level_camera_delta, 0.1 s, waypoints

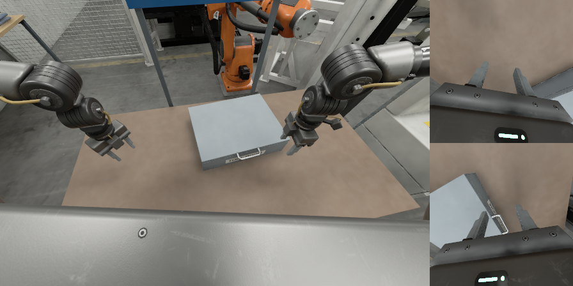R 268 464 283, -1 100 -1, 8 -1 -100, 60. L -342 488 267, 0 100 0, 57 0 83, 55. Base. Head 2 58. Camera 1491, 0 85 53, 100 0 0

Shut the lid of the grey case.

done
